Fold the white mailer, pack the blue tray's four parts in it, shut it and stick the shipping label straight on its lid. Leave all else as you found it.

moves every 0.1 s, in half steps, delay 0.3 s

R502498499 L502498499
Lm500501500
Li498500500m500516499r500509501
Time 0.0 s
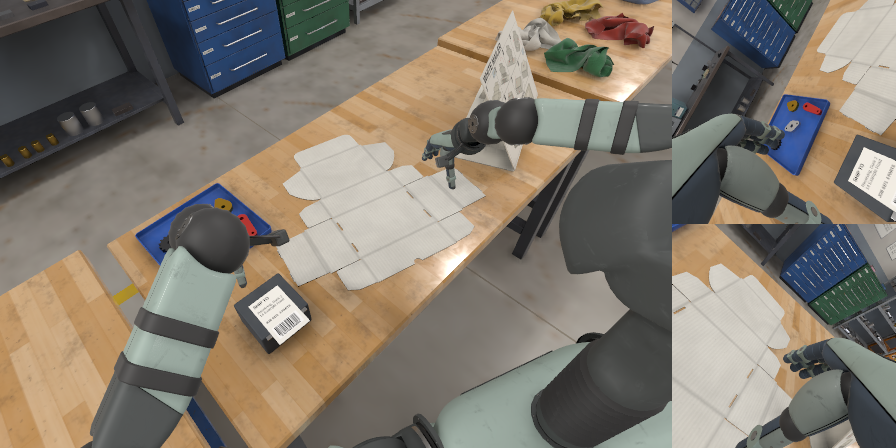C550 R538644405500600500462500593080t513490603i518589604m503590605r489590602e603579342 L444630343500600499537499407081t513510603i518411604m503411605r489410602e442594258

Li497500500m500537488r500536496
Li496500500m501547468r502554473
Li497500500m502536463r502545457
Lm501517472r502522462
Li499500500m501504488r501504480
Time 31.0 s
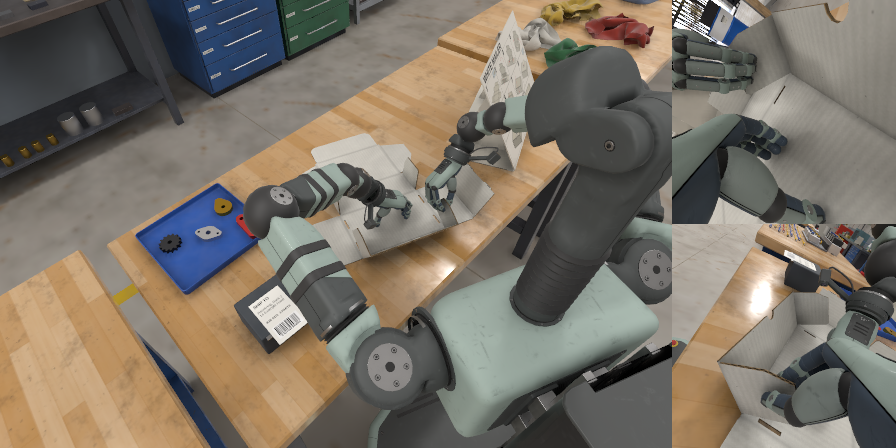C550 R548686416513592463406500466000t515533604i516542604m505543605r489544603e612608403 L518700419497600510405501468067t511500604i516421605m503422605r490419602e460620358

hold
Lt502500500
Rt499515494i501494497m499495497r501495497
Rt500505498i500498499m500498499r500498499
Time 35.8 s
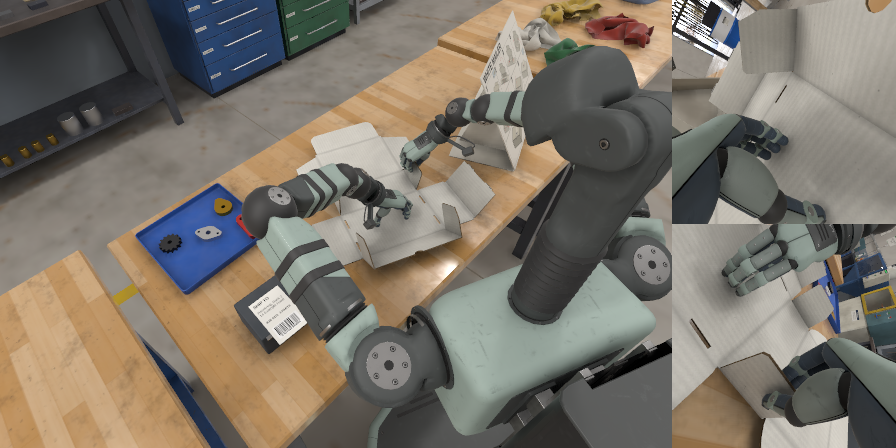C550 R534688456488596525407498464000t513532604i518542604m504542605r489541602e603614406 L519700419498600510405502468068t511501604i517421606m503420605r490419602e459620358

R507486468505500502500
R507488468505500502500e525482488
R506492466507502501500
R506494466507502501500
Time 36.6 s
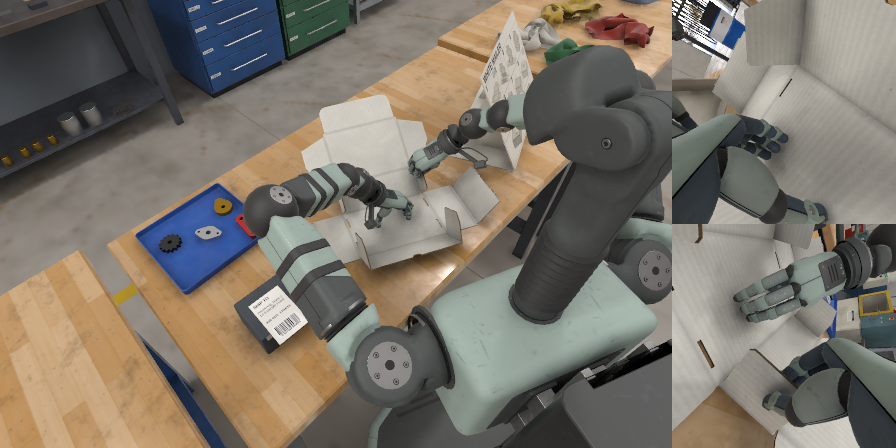C550 R538685446487592537406501465000t512532604i517542604m504541604r490540602e612604400 L519700419498600509405501469069t513501604i519419605m503420605r490419602e459620358

R508522470503502501500
R508526471501502502500
R509530478500500500500
R507532483499500498500 L493520499
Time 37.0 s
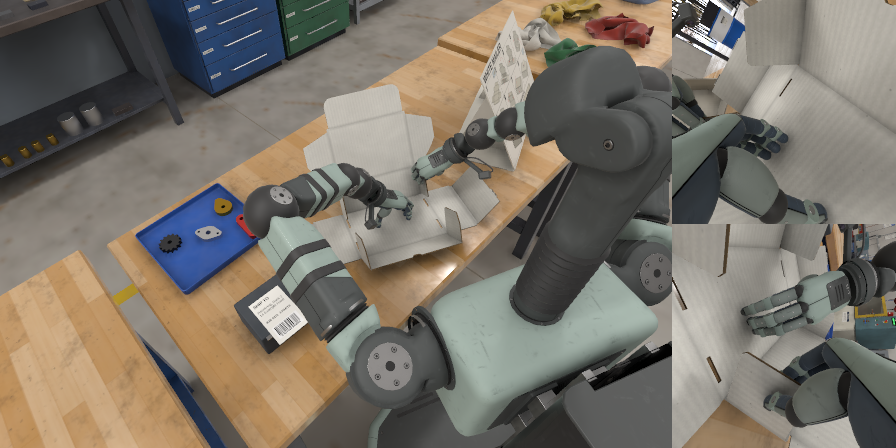C550 R539686440484589543406500465000t511532604i517543604m504541604r490540602e615601398 L519700419498600509405501468069t513501604i519418605m503420605r490419602e460620358

R506528490 L492502502498496501500
L491478504498494501500
Rt505530483i499483491m500491495r500498499 L489442501497494499500
L487414491495496498500t500501500e486460471
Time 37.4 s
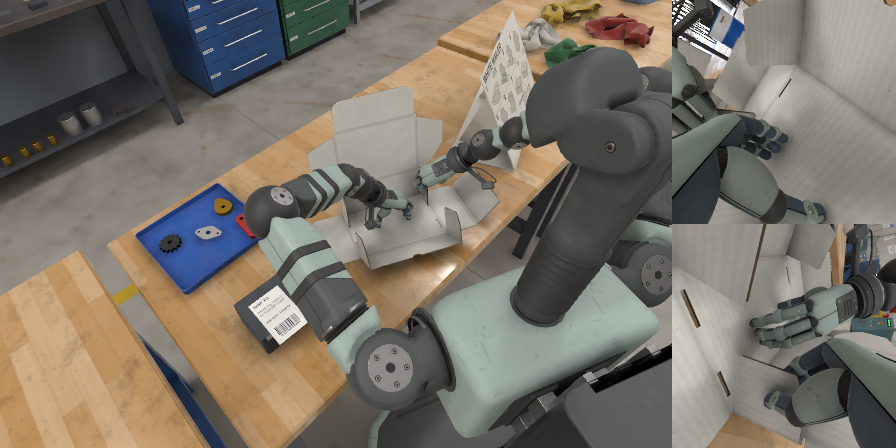C550 R540688436483587545406500465000t512534603i517544604m504542604r490540601e617601397 L519700419497600509405500468069t512500604i518418605m503420605r490419602e460620358

L477398476494498496500
L466394461498496492500
L450418438517492481500
L441454420538486473500
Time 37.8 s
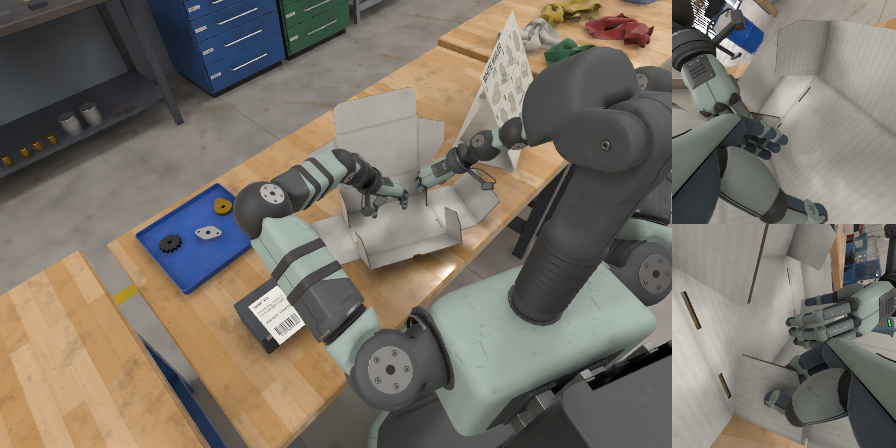C550 R540688436483588545406499465000t513534603i518545605m504542605r490540601e618601397 L516687418498600506407500465069t513501604i517420606m503420605r490419602e458614354

L439482414548484470500
L444498416550482469500
L452504423546484471500
L459504433541486476500
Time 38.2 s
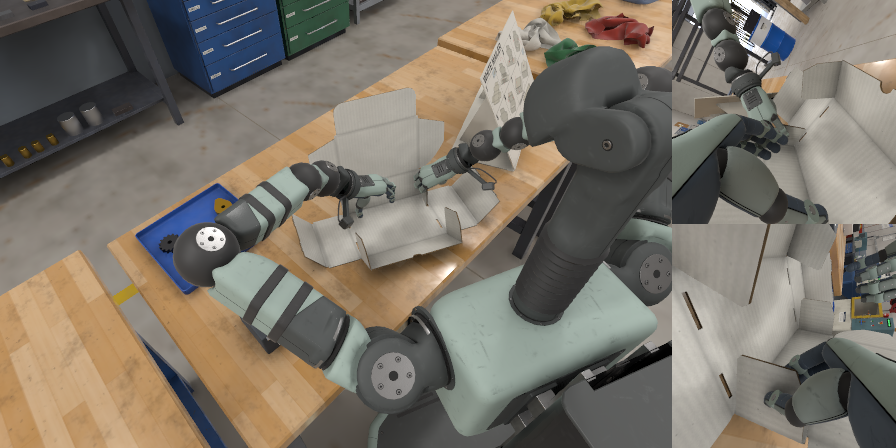C550 R540688436483588545406499465000t513534603i518545605m504542605r490540601e618601397 L505671404512596525411522459069t513502604i517420606m503420605r490419602e441611332

L476502459526490485500
hold
L501502502500500500500
hold
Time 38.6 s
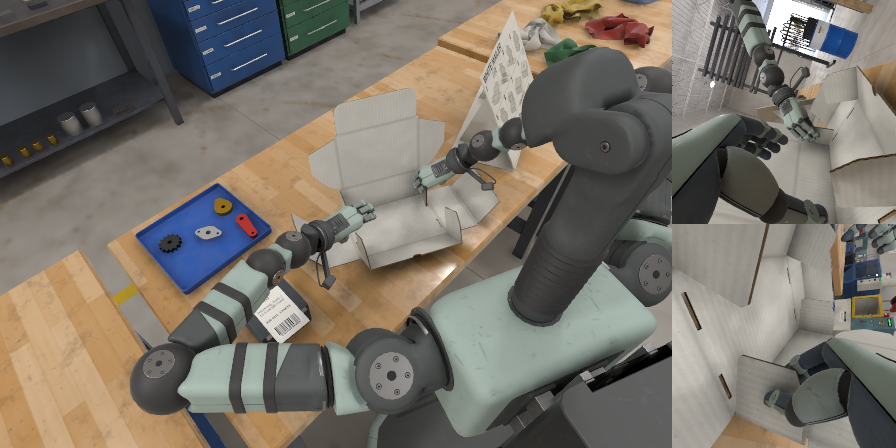C550 R540688436483588545406500466000t513534603i518545605m504542605r490540601e618601397 L495671389525578557424552462069t513502604i517420606m503420605r490419602e428633297

Li500499500
Lt509496502i501493498m500497500
L503500501t530478499i505479492m500486499r499493499
Lt545454487i508468483m501469494r496477494
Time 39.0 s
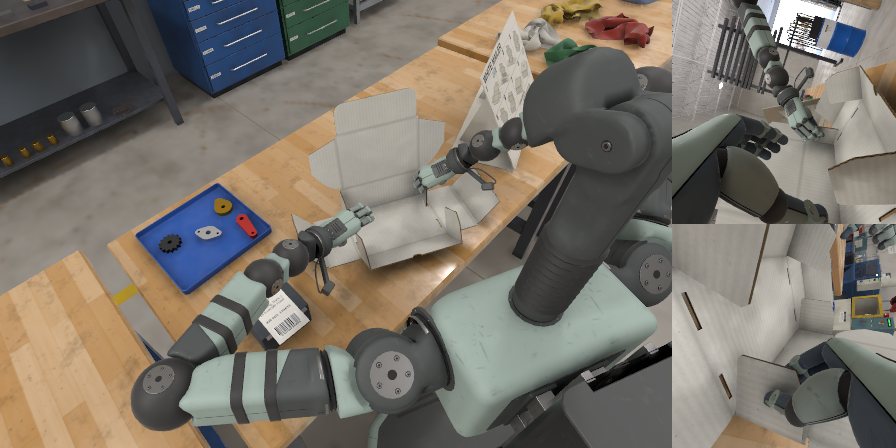C550 R540688436483588545406499466000t513534603i518545605m504542605r490540601e618601397 L495671388525577559424553463069t513502604i517420606m503420605r490419602e428636292

Lt536434470i509469480m501459484r493468487
Lt518446471i507477480m501464479r493470483
Lt502467479i504488487m501478482r494478481
Lt497486490r497488487
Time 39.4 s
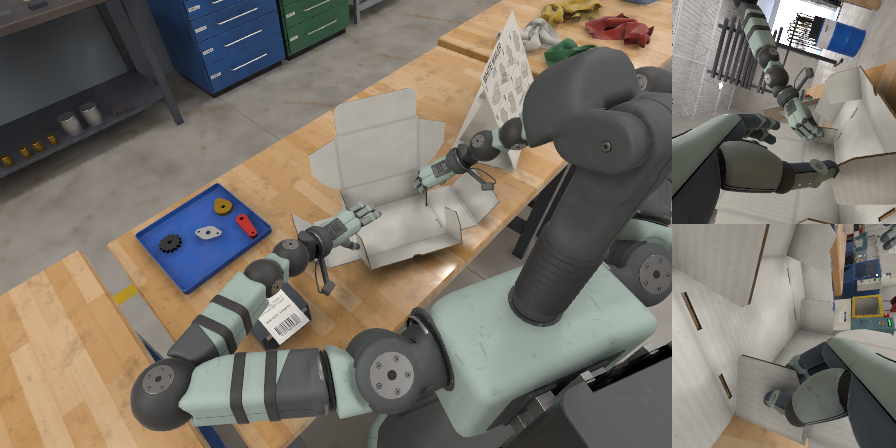C550 R540688436483588545406499466000t513534603i518545605m504542605r490540601e618601397 L495671388525577559424553462065t551474600i523394595m504397603r488404600e428636292

Lt497493495
Lt497496498
R505516496499500498500
R503514492500500500500
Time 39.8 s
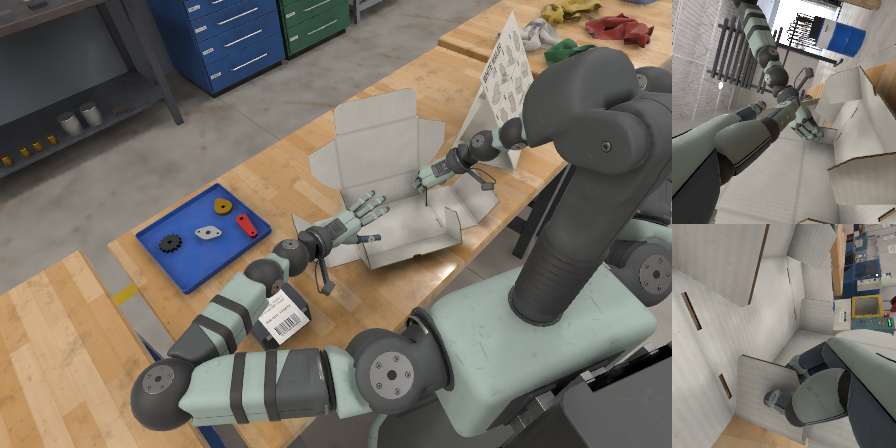C550 R540688436483588545406499466000t513534603i518545605m504542605r490540601e618601397 L495671388525577559424553462044t560429574i528378579m505368583r481377580e428636293

R503516488
R505518487
R505518487
R506518488
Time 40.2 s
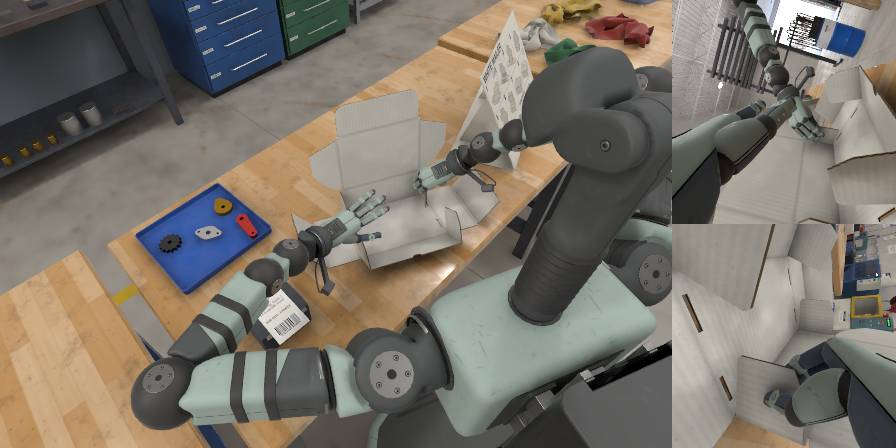C550 R540689435483587546406499466000t513534603i518545605m504542605r490540601e618601397 L495671388525577558424553462041t558426572i528377578m505368582r481376578e428636293

R505516491
R503514492
hold
hold
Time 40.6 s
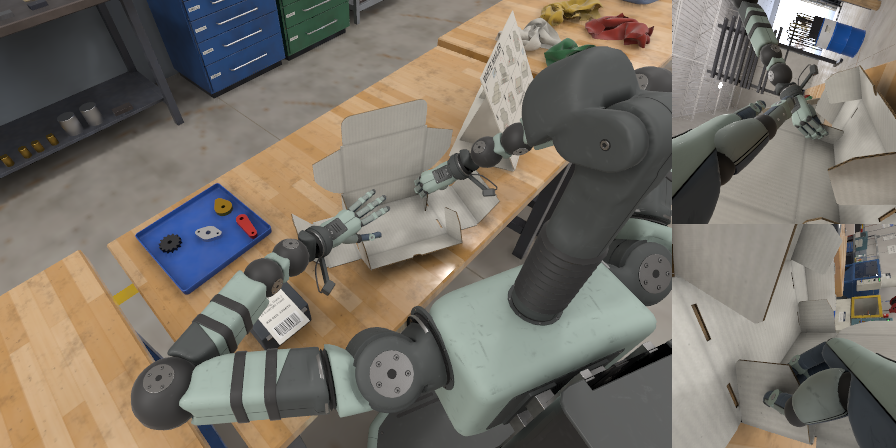C550 R540690434483587546406499466000t513534603i518545605m504542604r490539601e618602397 L495671388525577558424553462041t557426572i528377578m505368582r481376578e428636292

L497534499500504500500
L495568498500508500500
R502512495 L495578498500510500500
L495572498500510500500
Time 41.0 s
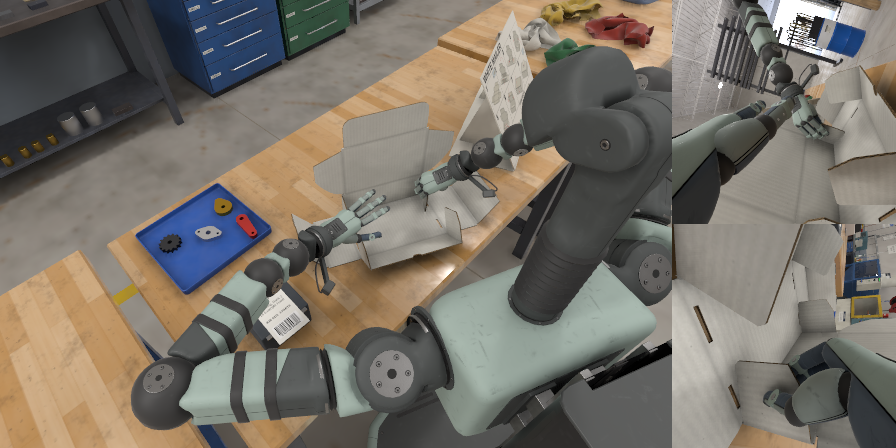C550 R540690433483587546406499466000t513534603i518545605m504542604r490539601e618602397 L495672388526577559424553463041t557426572i528377578m505368582r481376578e428636292

L497546504
L496520511
L494506520489500496500
L494502529479500493500
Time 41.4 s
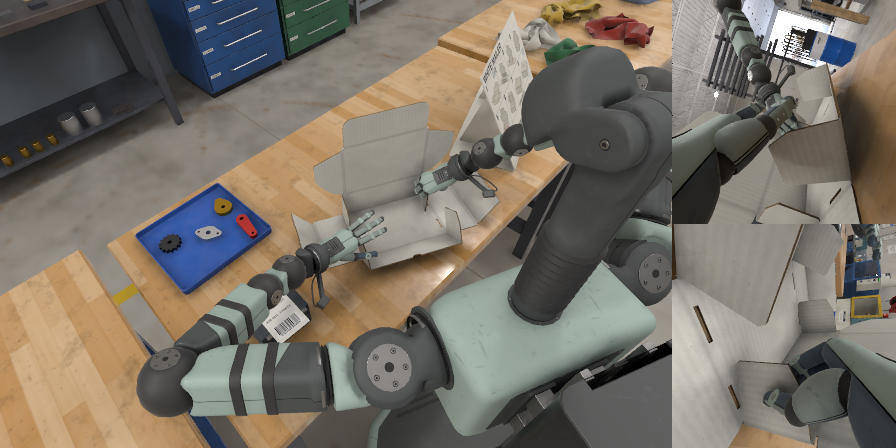C550 R540690433483587546406499466000t513534603i518545605m504542604r490539601e618602397 L493688388530577556422553468041t557426572i528377578m505368582r481376578e427638297

Rt502530483m500491496r499500500 L494502529476500492500
L495504527475500490500
L495506527476500487500
L495510527476500487500t500501502
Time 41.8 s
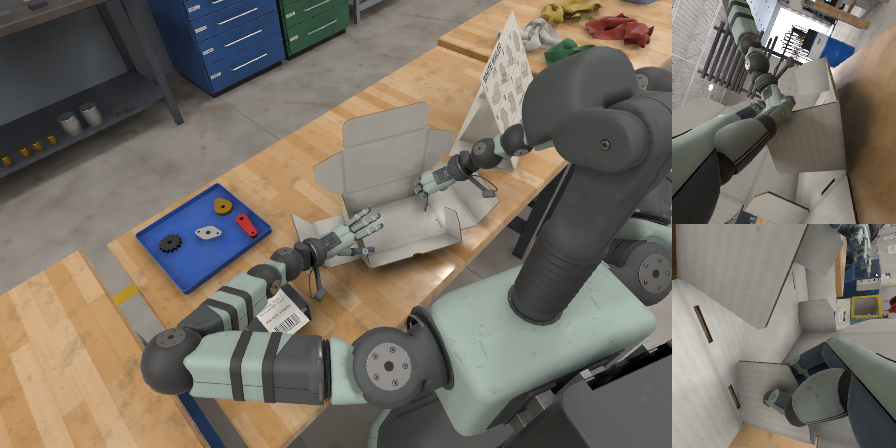C550 R540690433483587546406499466000t513534603i518545605m504542604r490539601e618602397 L492690393533581548424553463041t558426572i528377578m505368582r481376578e427636304

Rr501499500 L495514527476500487500
L496516524478500486500
L495518522478498486500t498502503
R502512495 L497522521476498487500t496501503
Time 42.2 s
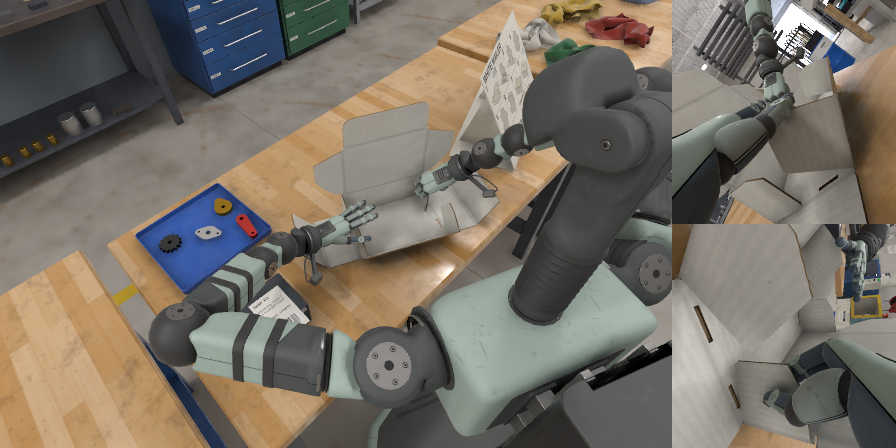C550 R540690433483587546406499466000t513534603i518545605m507542605r489539601e618602397 L492691398541585532429552454040t559425571i528377578m505368582r481376578e429634313

L496526520476498487500t498502504
L497528517475498490500t499504504
L500528509477498493500t501505505
L502526499480500494500t500504504
